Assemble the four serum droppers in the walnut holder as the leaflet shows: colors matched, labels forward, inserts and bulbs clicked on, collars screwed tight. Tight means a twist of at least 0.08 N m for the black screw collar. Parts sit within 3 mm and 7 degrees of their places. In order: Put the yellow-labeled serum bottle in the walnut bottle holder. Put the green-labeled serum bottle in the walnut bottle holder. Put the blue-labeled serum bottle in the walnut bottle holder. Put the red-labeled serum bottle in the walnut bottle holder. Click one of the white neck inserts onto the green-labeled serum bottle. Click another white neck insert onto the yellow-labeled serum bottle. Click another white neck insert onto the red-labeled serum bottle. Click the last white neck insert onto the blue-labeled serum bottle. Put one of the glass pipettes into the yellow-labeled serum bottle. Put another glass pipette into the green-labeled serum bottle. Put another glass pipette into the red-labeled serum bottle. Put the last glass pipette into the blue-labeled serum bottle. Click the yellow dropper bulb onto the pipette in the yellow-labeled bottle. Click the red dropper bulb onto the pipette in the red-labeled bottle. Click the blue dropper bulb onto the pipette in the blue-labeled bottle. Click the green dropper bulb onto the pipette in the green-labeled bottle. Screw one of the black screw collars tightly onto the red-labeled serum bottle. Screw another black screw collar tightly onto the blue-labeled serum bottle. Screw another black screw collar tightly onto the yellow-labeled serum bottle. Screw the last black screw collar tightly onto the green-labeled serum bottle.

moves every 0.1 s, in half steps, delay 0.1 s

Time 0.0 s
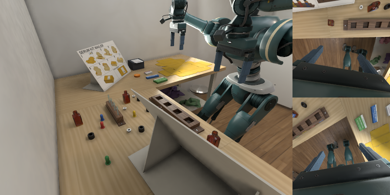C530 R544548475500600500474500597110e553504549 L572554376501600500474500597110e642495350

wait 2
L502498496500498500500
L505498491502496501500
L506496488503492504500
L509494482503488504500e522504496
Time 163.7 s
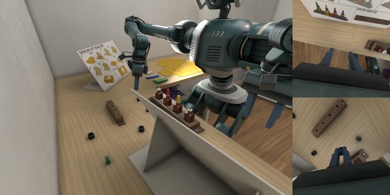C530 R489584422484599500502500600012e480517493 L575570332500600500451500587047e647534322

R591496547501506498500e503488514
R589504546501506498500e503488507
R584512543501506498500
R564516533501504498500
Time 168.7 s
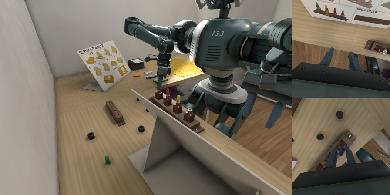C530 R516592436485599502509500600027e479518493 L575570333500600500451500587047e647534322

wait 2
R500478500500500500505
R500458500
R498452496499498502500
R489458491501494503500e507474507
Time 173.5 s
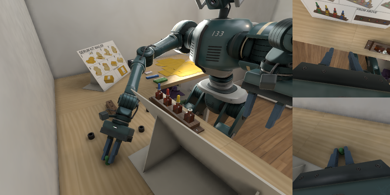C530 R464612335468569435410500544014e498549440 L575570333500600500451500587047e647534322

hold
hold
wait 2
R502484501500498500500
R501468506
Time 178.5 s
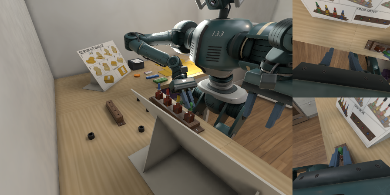C530 R547591383525567430406499466012e480536472 L575570333500600500451500587047e647534322

R499498497
R501486498
R501474498
R500470500
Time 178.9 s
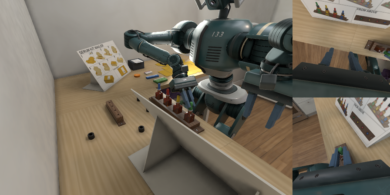C530 R547589383524569432406500466012e480533470 L575570332500600500451500587047e647534321

R500476500
R500482500
R500488500
hold
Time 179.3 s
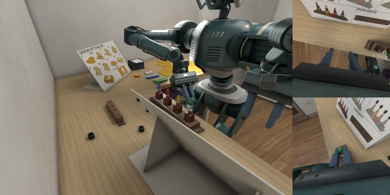C530 R547585383524569432406500466012e480528471 L575570333500600500451500587047e647534321

hold
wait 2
R500510500
R500520500
R500524500
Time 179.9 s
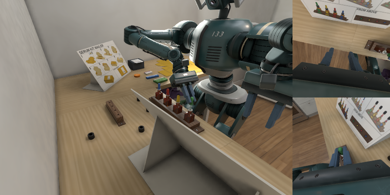C530 R547585383524569432406500466012e480528471 L575570333500600500451500587047e647534321

R500526500
R500524500
R500518500
R500510500
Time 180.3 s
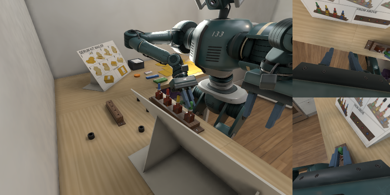C530 R547590383524569432406500466012e480533470 L575570333500600500451500587047e647534321

R500504500500500500515
hold
hold
hold
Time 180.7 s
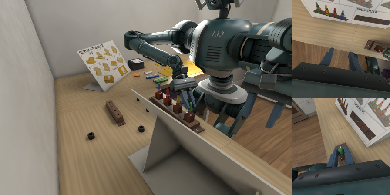C530 R547591383524569432406500466024e480534470 L575570333500600500451500587047e647534321

hold
hold
R500476500500500500517e505468496
R500454500e507448497
R498446499503504502500e507444497
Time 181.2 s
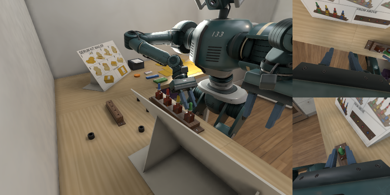C530 R546590383524569432406500467030e480532470 L575570333500600500451500587047e647534321

R491448499508510502500
R476458497511516502500
R460470496515522502500
R447486498517528503500
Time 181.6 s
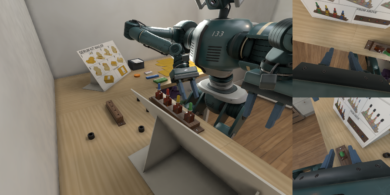C530 R544579383518573434404500473044e482520470 L575570333500600500451500587047e647534322

R440502503520530503500
R438514509521530501500
R442522514521530501500
R448526520519530500500
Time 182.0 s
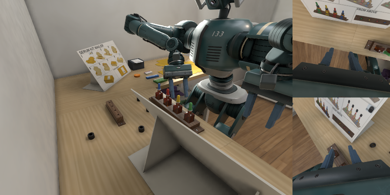C530 R532579383504582443400501494044e483514470 L575570333500600500451500587047e647534322

R453526523519530500500
R456528525520530498500
R460528527519528495500
R462530531519528495500
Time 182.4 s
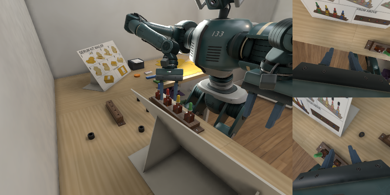C530 R521585388492590456401500517044e483513471 L575570333500600500451500587047e647534322

R463530534520530494500e499500502
R469530535519530493500e499502502
R470530538519530493500e496506507
R470530540519530493500e495512509
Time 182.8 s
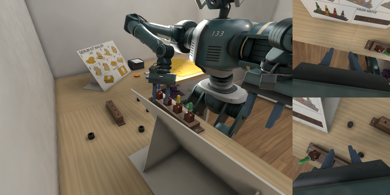C530 R513591395489595472408500538044e483514472 L575570332500600500451500587047e647534322

R472530542518530490500e494512513
R474532543516530489500
R474532545516530489500
R475532548515528488500
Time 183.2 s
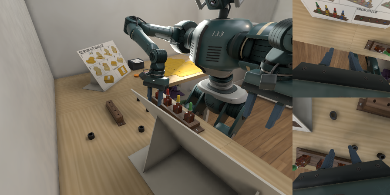C530 R507598404491599487419500558044e481517474 L575570333500600500451500587047e647534322

R473532547513528487500
R477528537512522488500
R483520524507514493500
R490510513504508498500
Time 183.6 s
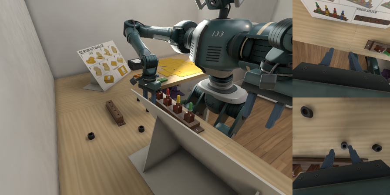C530 R502604413499600498432500573044e479521480 L575570333500600500451500587047e647534322

hold
hold
hold
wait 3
R501514498
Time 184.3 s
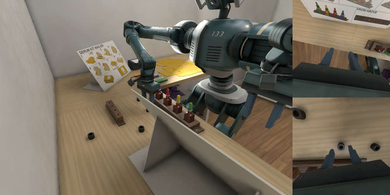C530 R500605415500600500435500576044e479522481 L575570333500600500451500587047e647534322

R501528498
R500534500
R500532500
R500526500
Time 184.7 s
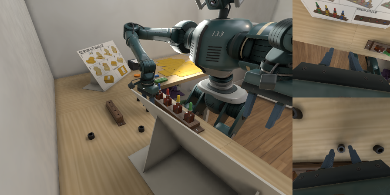C530 R500610415500600500435500576044e479525480 L575570333500600500451500587047e647534322

R500518500
R500510500
hold
hold
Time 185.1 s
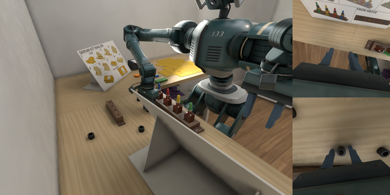C530 R501614415500600500435500576044e479527479 L575570333500600500451500587047e647534322

R500500500500500500471
hold
hold
hold
hold
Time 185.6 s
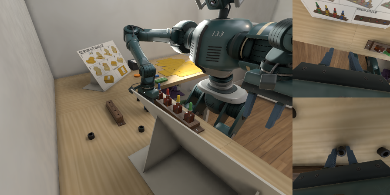C530 R501614415500600500435500576026e479527479 L575570333500600500451500587047e647534322

hold
hold
hold
R500478500e502484501
R504456500500502500500e503468507
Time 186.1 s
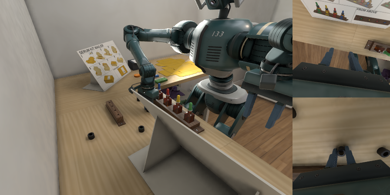C530 R501614415500600500435500576024e479527479 L575570333500600500451500587047e647534322

R518434502500506500500
R533418504500510500500
R545412507500512500500
R554414508501514498500
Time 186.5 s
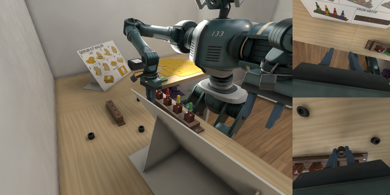C530 R505599415499600500439500579024e480519481 L575570333500600500451500587047e647534322

R560420509501514498500e515446502
R565426509501514498500
R563446508500510500500
R554470508500508500500
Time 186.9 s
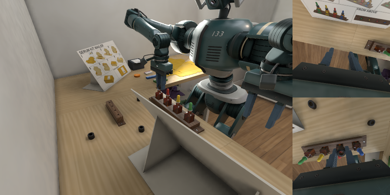C530 R518582417499600500447500585024e483508481 L575570333500600500451500587047e647534322

R541496506499506497500
R528512503499504497500
R515512502
hold
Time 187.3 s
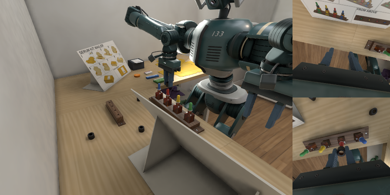C530 R526581419500600500451500587024e484505478 L575570333500600500451500587047e647534322

hold
hold
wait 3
R496510500500488500500
R492520502500474500500
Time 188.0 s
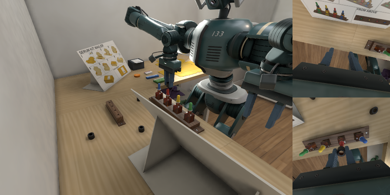C530 R526582419500600500450500586024e484505478 L575570333500600500451500587047e647534322

R494528501500468500500
R497532501500468500500
R500534500501468503500e496516488
R500534500501468503500e497516486
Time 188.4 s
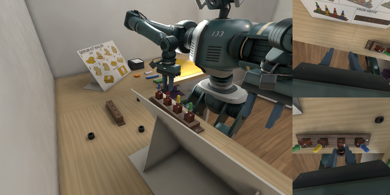C530 R525587419501600500433500574024e483510477 L575570333500600500451500587047e647534322

R500532500500468500500e496516491
R500528500500470500500
R500520500500470500500
R500514500500470500500
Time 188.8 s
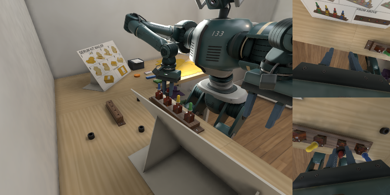C530 R526594419500600500416500554024e482513475 L575570333500600500451500587047e647534322

R498508499500482500500
R499504502500494500500
hold
hold
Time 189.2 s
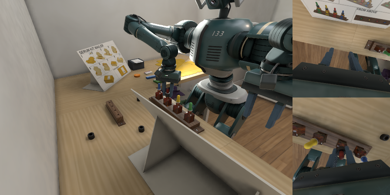C530 R526595419500600500410500544024e482514475 L575570333500600500451500587047e647534322

R499504502500534500500
R498504499500570500500
R500504500500590500500e503492495
R500504500500600500500
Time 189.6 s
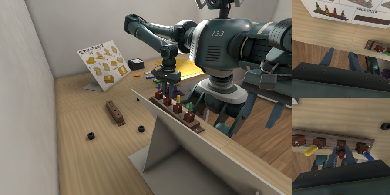C530 R526595419500600500429500570024e482514475 L575570333500600500451500587047e647534322

R500504500498604499500e504490498
R500504500498604499500
R500504500498602499500
R498504499498604499500e504492498
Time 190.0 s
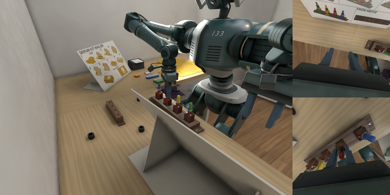C530 R525595419499600500496500600024e483512474 L575570333500600500451500587047e647534322

R499504497498604499500
R499504497498604499500
R501504498498604499500e504488498
R499504497498604499500
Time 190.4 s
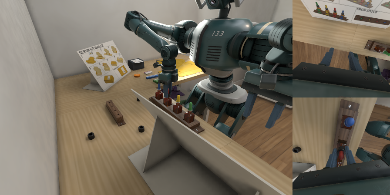C530 R526595419500600501566499575024e483510473 L575570333500600500451500587047e647534322

R499504497498604499500
R498504499497604501500e507488497
R498504499499604502500
R499504497500604500500
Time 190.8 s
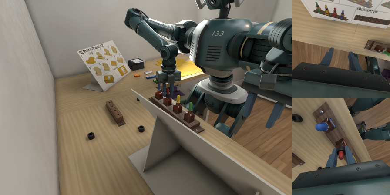C530 R526596419500600500600500509024e484508473 L575570333500600500451500587047e647534322

R499504497498604499500e509484494
R498504499498604499500
R498504499500604500500
R498504499500604500500
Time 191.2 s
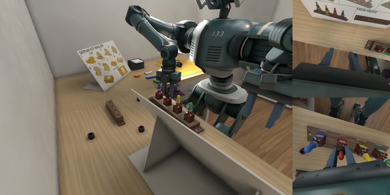C530 R526596419500600500578500438024e486505472 L575570333500600500451500587047e647534322

R498504499500604500500e510482492
R498504499498604499500
R498504499498604499500
R498504499500602500500
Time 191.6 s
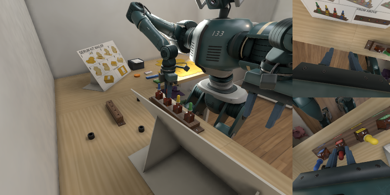C530 R526596419500600500514500401024e488501471 L575570333500600500451500587047e647534322

R499504497500596500500e514482490
R498504499498582499510
R498504499498550499500
hold
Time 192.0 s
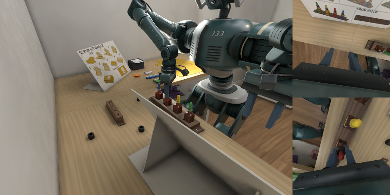C530 R526596419500600500453500412029e490498470 L575570333500600500451500587047e647534322

hold
hold
hold
R498500499500466500500
R500500500500430500500
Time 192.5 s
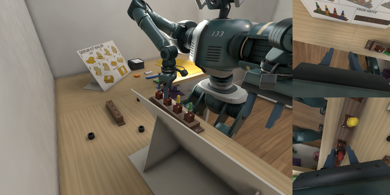C530 R526596419500600500452500412034e490498470 L575570333500600500451500587047e647534322

R500500500499410502500
R500500500501402503500
R500500500502398501500e492514502
R500500500500396500500
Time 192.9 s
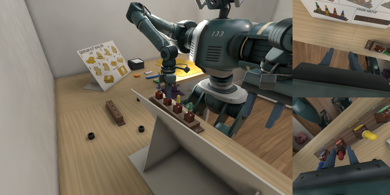C530 R526596419500600500519500402034e488501471 L575570333500600500451500587047e647534322

R500500500500396500500
R499500502500396500500
R498500499499396502500e495510504
R500502500501398503500
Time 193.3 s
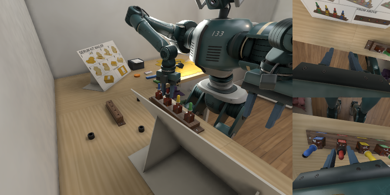C530 R525596419501600500582500443034e486505472 L575570333500600500451500587047e647534322

R500500500502398501500
R500500500500396500500
R500500500500396500500
R500500500502396501500e498506499
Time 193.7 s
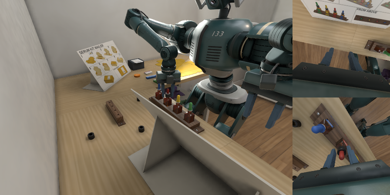C530 R525596419500600500599500517034e484508473 L575570333500600500451500587047e647534322

R500500500500396500500
R500500500500396500500
R499500502500396500500
R500500500500398500500e497508501
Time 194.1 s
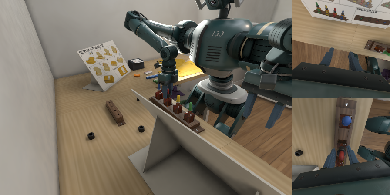C530 R525596419500600500558500582034e483510473 L575570333500600500451500587047e647534322

R500500500501398503500
R500502500501396503500
R500502500500396500500
R500500500500396500500e498506503
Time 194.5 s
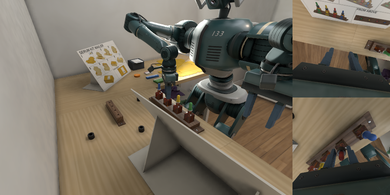C530 R525596419500600500484500599034e483512474 L575570333500600500451500587047e647534322

R500500500502396501500
R500500500502396501500
R500500500500396500500
R500500500500396500500e499504502
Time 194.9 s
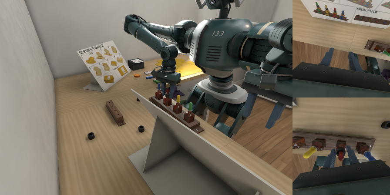C530 R525596419500600500419500559034e482514474 L575570332500600500451500587047e647534322

R500500500502396501500
R500500500502398501500
R500500500500406500500
R500500500500418500500e499502502
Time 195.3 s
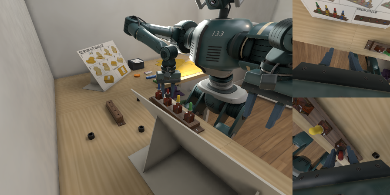C530 R525596419500600500401500487034e481516475 L575570332500600500451500587047e647534322

R500500500499450502500
hold
hold
R500500500500500500480
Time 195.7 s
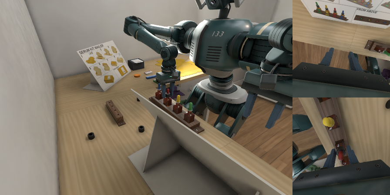C530 R525596419500600499409500458034e481516475 L575570333500600500451500587047e647534322

hold
hold
hold
hold
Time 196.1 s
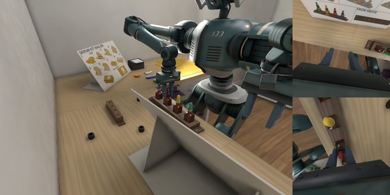C530 R526596419500600500409500457025e481516475 L575570333500600500451500587047e647534322

hold
R500500500500536500500
R500500500500572500500
R498500499500590500500
R498500499500598500500e501492498
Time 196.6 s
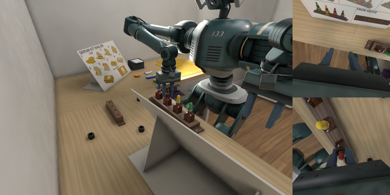C530 R526596419500600500402500483024e481516475 L575570333500600500451500587047e647534322

R498500499498602499500
R500500500498604499500e503490499
R500500500500604500500
R500500500500604500500
